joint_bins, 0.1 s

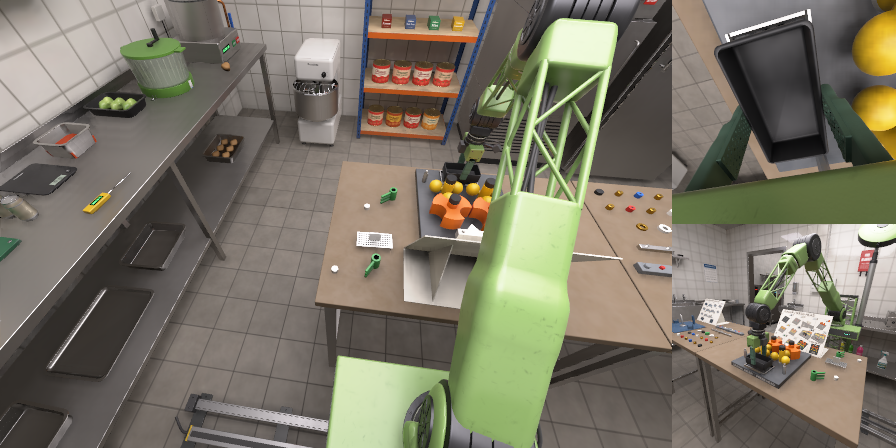R joints 11 51 90 0 40 79, 933 -171 71, 0 0 -100, -100 0 0, 69. Torso joints 715. Base. Camera 16 205 772, 64 9 -77, 13 -99 0

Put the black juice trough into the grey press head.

128 128 128 128 127 129 156 128 128 128 128
